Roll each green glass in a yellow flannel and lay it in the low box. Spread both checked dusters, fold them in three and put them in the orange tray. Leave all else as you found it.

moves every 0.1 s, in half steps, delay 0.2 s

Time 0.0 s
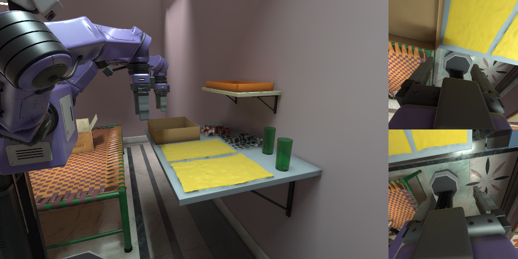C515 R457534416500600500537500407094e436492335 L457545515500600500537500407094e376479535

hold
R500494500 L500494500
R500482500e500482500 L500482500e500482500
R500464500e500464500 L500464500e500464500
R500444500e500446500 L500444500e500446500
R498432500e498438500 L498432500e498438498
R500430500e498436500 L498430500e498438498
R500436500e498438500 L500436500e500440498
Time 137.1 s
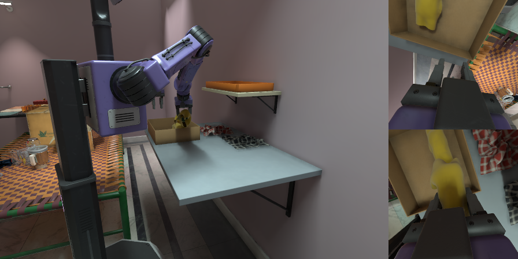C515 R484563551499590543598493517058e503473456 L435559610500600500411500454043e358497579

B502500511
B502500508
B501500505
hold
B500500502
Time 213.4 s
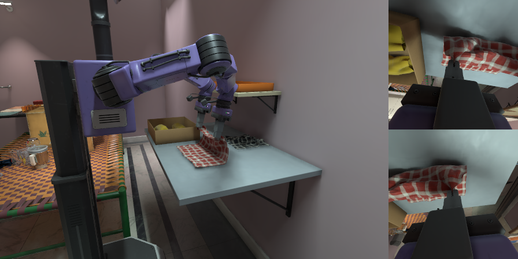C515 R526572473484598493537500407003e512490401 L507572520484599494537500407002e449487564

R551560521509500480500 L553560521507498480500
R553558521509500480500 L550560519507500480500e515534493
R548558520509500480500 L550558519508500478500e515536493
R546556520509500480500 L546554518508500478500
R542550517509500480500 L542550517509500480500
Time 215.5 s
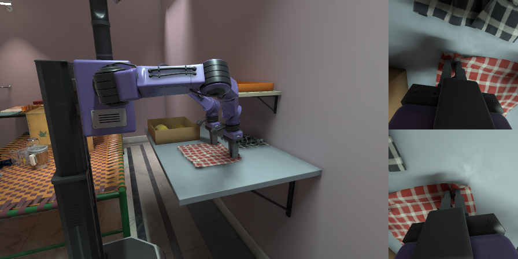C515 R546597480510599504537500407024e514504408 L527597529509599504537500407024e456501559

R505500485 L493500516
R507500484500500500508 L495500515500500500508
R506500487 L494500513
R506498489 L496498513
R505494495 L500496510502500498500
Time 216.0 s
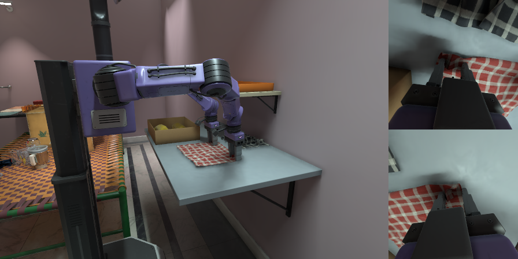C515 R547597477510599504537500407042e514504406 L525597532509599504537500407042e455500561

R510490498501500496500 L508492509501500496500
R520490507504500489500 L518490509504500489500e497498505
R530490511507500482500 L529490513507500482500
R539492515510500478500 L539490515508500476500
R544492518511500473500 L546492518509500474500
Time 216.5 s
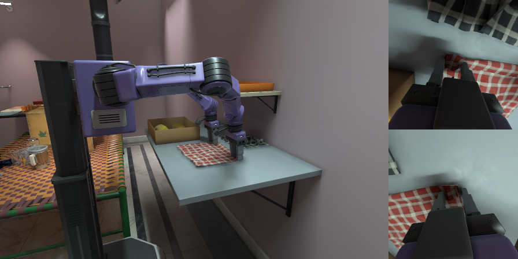C515 R550596477514599506537500407042e514503405 L527596534514599506537500407042e454500562

R548490520511500472500e500500500 L550488517511500472500
R549484521511500472500 L550484519511500472500
R546476520511500473500 L544476518511500473500
R537468515510500476500 L537468515510500476500e498484498
R524454510507500480500 L524456510509500480500e492476503
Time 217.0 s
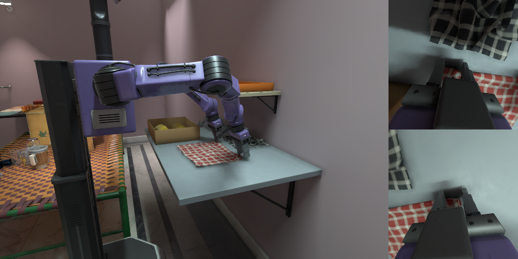C515 R559594481530594512537500407042e514502405 L536594537531594512537500407042e454498561

R511442504506500487500 L511444504e485470509
R491436498502500498500 L491436496501500496500
R480440491499500504500 L478438492499500504500
R478458492 L478456492
R487478494
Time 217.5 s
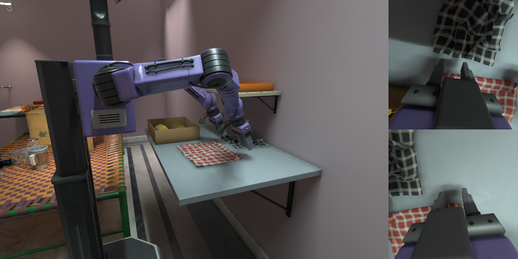C515 R561582482539591516537500407042e513496402 L539582538540590516537500407042e452491562

L496494499
hold
R500500500
hold
R487498496498500502500 L489498496498500502500
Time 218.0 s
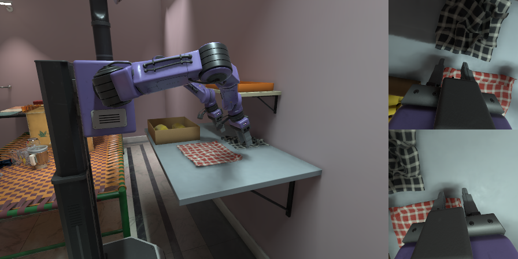C515 R560580481538591515537500407042e513494401 L537580538538591516537500407042e450489562

R470496491497500505500 L470498491497500505500
R442496482496500511500e496488478 L442496482496500511500e479482518
R411494472493500516500e494482469 L412494474493500518500e468476524
R388496466492500522497e491480463 L388496464492500522500e464472527
R377496462490500524500e490476465 L377496460490500524500e462470525
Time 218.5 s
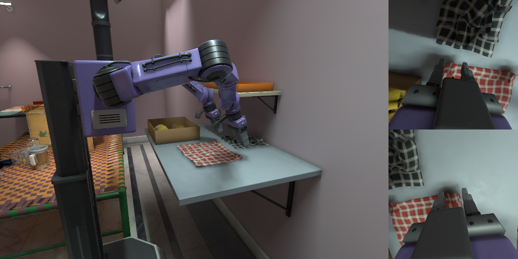C515 R555579480535593514537500407042e512493400 L532579536535593514537500407042e449488564

R373502461490500524500e490476469 L372502459490500524500e464474523
R368506459489500527500e491480473 L370506455491500526500e465478521
R368514457489500527500e492484477 L367512453491500526500e469484518
R368518457489500527500e493490483 L367518451491500526500e474488515
R375524460490500524500e496496489 L374522454491500526500e480494514
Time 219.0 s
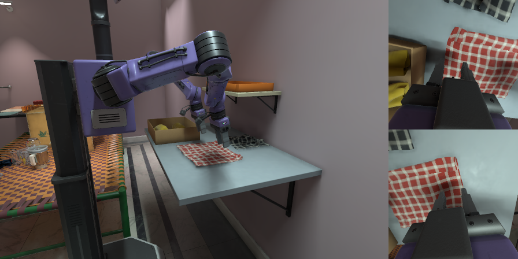C515 R527579471518598507537500407039e510488392 L504579527518598507537500407042e440481569

R388526464490500524500e499502494 L389526460490498524500
R405530469491500520500e502506500 L406530465491498520500
R424536473493500516500e505512503 L423536469495500515500
R441538480496500511500 L441538476496500511500
R459534485 L458536483
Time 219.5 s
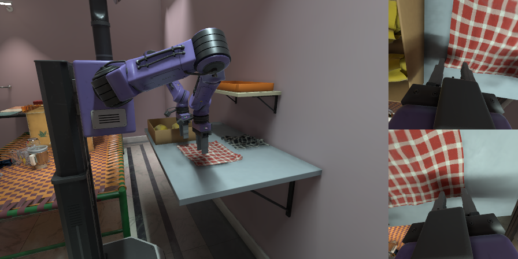C515 R506584465504600501537500407039e510488391 L484584519504600502538500407042e438481571

R474526491499500504500 L474526491499500504500
L487514494
hold
hold
hold
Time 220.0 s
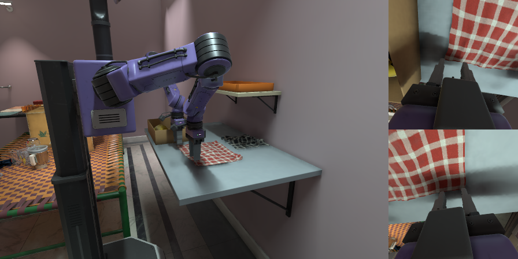C515 R499590462500600500537500407039e511490392 L477590516500600500537500407042e439483571

R506520499 L506520497500498500500
R510536498 L509538496500496500500
R511546496 L509546496
R508540497 L508540497
R504528497e505520505 L504526499
R500516500e504516501 L502516498e505516503
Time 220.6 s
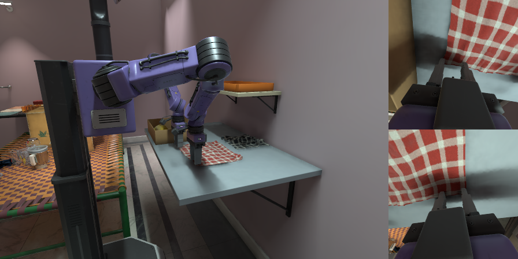C515 R501596462500600500537500407039e512493394 L478596516500600501539501408042e443486569

L500508500e501512504
R500504500500500500493 L500504500500500500492e499508504
R500502502 L502504498
R499502506500500500493 L503504493500500500490
R498502509 L502504491
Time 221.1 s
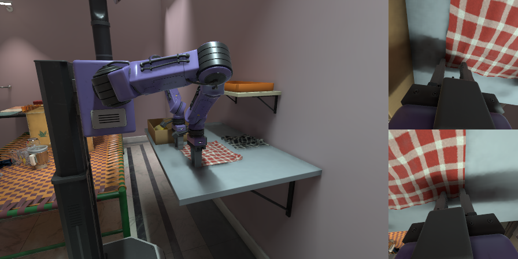C515 R501598462500600500537500407033e512495394 L478598516500600500539500408034e444488569

R496502511500500500493 L502504491500500500490
R496502511 L504504491500500500490
R498502509500500500493 L504502491500500500494
R498502509 L504504491
R498502509500500500496 L504504491500500502496
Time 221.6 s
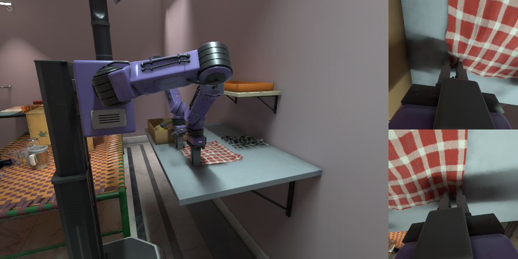C515 R500598464500600500538500407012e513495396 L479598514501600500539500408012e445488568

R496502511 L504504491
R496502511500500500495 L504504491500500500495
R496502509 L504504491
R497502507
hold
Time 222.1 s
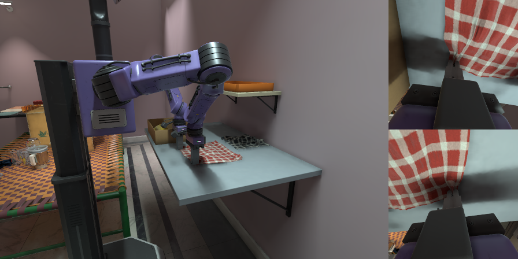C515 R500598465500600500538500407003e513495397 L480598512500600501539501408002e447488566

hold
hold
R500492502498500502500 L500492498498500502500
R500480500499500504500 L500480498497500505500
R504458499497500507500 L504458499495500507500
R506438499498500509500e492474477 L506438501496500509500e476478515
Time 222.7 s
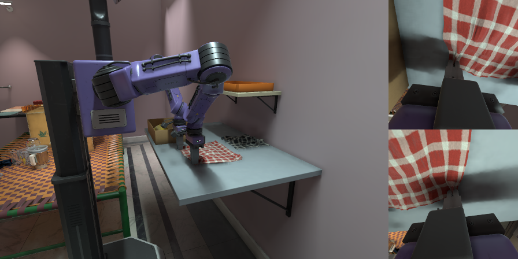C515 R499597466500600499538500407003e513494398 L480597511500600500539500408002e447487566

R512420500496500511500e489468474 L513420504496500513500e474474515
R519408503495500515500e487468476 L521408506495502515500e474472511
R534398506493500516500e487464482 L536400510495502515500e477470506
R545392510493500516500e486464488 L547392514493502516500e482472499
R554386514493500516500e487464498 L556386516493502516500e491472494
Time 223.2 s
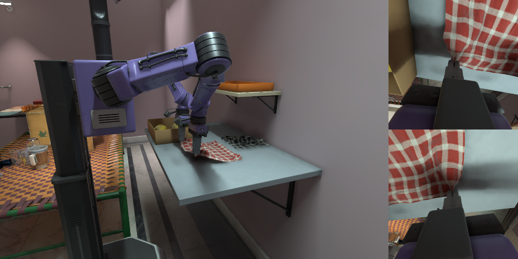C515 R502583466493600497538500407003e511489394 L482583512493600497539500408002e443483568

R558384516493500516500e487464506 L560384517493502516500e497474486
R560384517494500513500e488464512 L560384517496502513500e503472481
R560386517e487464517 L560386517498502509500e504470477
R562386519e485462517 L562386517e503468473
R562386517500500500500e486462521 L562386519500500500500e505468471
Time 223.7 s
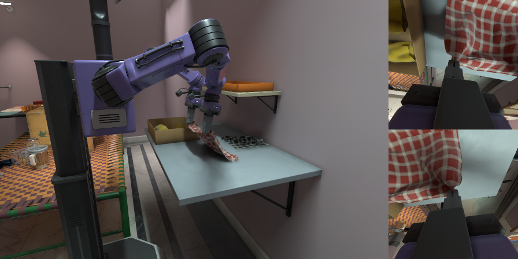C515 R514558469482598493537500407003e508480394 L495558516482598493538500407002e440476566

R560388517502500498500e484464523 L562388519502500498500e506470468
R560390517501500496500e485466527 L561390519501500496500e508470466
R556398516501500496500e485468529 L556398518503500495500e508474466
R550404515501500494500e485472529 L550402515503500495500
R543410514 L543410512503500493500
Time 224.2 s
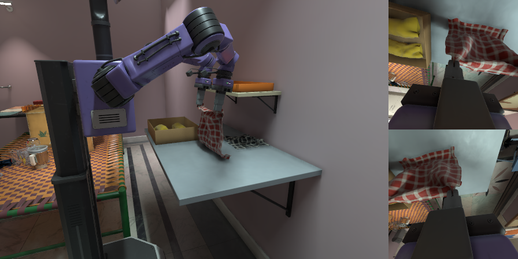C515 R526535473483598493537500407003e505473399 L508535520483598493537500407002e442470560

R537418513503500493500 L537418512
R530432509 L528434509501500494500
R521450506 L522450508
R513470504502500498500 L513470504502500498500
hold
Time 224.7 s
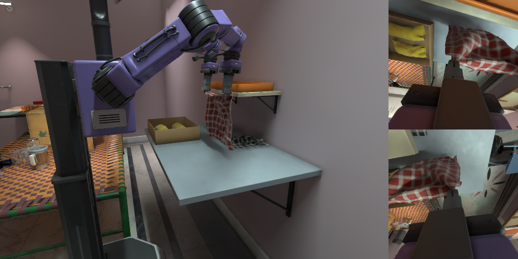C515 R534519475486599495537500407003e502468404 L515519522487599494538500407002e443466553

hold
hold
hold
hold
hold
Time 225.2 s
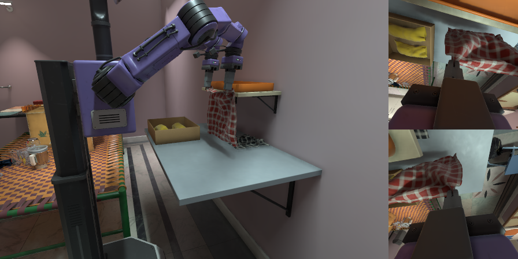C515 R535518475487599495537500407003e501468405 L516517522487599495537500407002e444466552

hold
hold
hold
hold
hold
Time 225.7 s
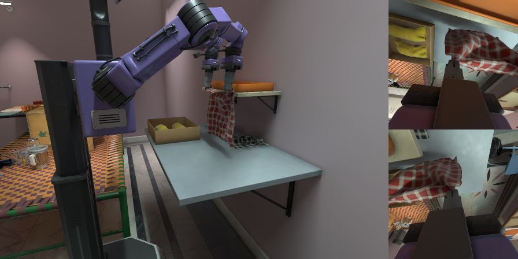C515 R535518475487599495537500407003e501468405 L516518522487599495538500407002e444466552

hold
hold
hold
Re506498497 L500502500e501498506
R498502500e508492497 Le502492510
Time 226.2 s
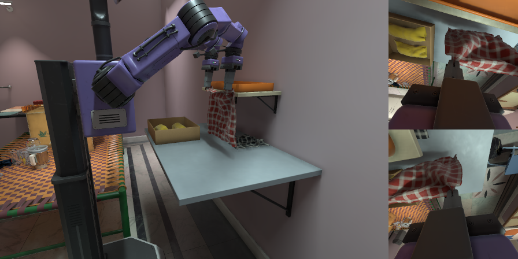C515 R535518475487599495537500407003e501468405 L516518522487599495538500407002e444466552

Re509486494 Le502484512
Re509480494 Le502478512
R500500500e511476494 Le504472511
Re511472494 Le505468513
Re511468494 Le505466513
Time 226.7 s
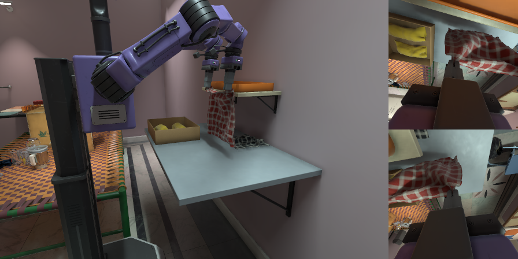C515 R535518475487599495537500407003e503465404 L516518522487599495538500407002e444463554

Re511466494 Le505466513
Re511466496 Le506464511
Re511468496 Le506464511
Re511470496 Le506466511
Re510472498 Le506470509
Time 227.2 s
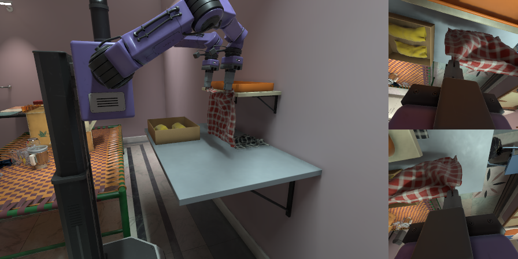C515 R535518475487599495537500407003e505460403 L516518522487599495538500407002e445457556

R500498500e508474499 Le505474507
Re506480499 L498498500e503478506
Re506484499 Le503484506
hold
L500498500
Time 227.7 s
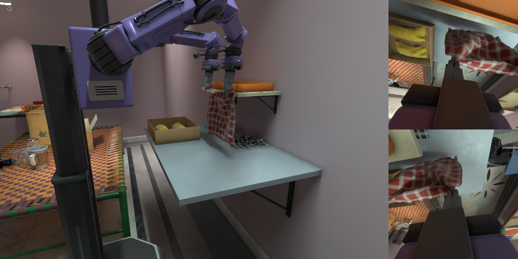C515 R535518475487599495537500407003e507454402 L516518522487599495537500407002e447451558

hold
hold
hold
R511500504501500494500 L513502504503500493500
R522506508504500489500 L524506510504500487500
R529516513507500480500 L531518513507500480500
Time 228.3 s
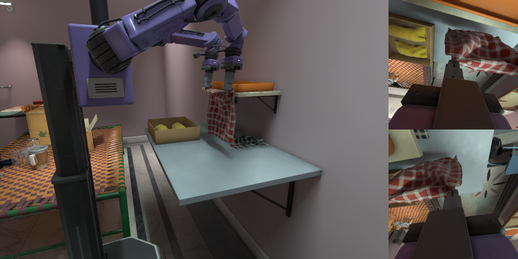C515 R535518475487599495537500407003e507453402 L516518522487599495538500407002e447450558

R527528511510500478500 L527528511508500476500
R516538507508500478500 L515538505508500478500
R502542500507500484500 L500542500507500484500
R478542492e504512477 L480542490
R460542483500500500500e503512475 L461542485500500500500
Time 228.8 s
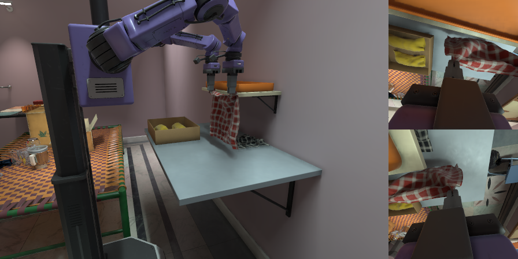C515 R539523477501600500537500407003e508454401 L520523524501600500538500407002e446451559

R447544479497500507500e504512477 L449544479497500507500
R445548478496500511500e505512483 L443546478494500511500e493514518
R443552478494500513500e506516487 L443552478494500513500e499518514
R445556478495500515500 L445556480494500513500e501522514
R445558478494500513500 L445560478494500513500
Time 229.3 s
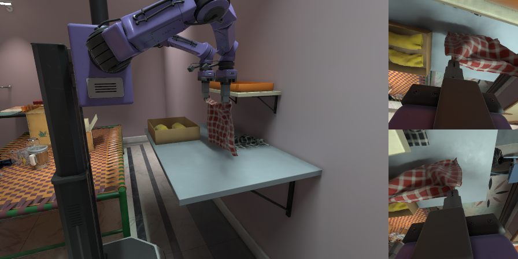C515 R530533473498600499537500407003e509456396 L511533520498600499538500407002e444452563

R447560477496500513500 L445560478494500513500
R445562478496500511500 L443560478496500511500
R443562478496500509500 L443560478496500509500
R443562478496500509500 L443562478498500509500e506522509
R445558478498500509500e507524493 L447560479498500509500
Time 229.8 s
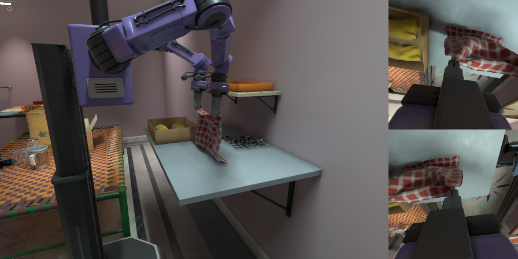C515 R519545469489599495537500407003e510460395 L500545516489599496538500407002e445455564

R461542485e506524491 L463542485
L480524491
L493506495498500500500
hold
hold
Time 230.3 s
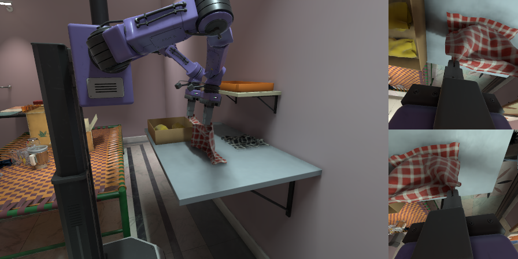C515 R512553466485599494537500407003e511464393 L493553513486599495538500407002e446459565

R500500500498500500500
hold
hold
hold
hold
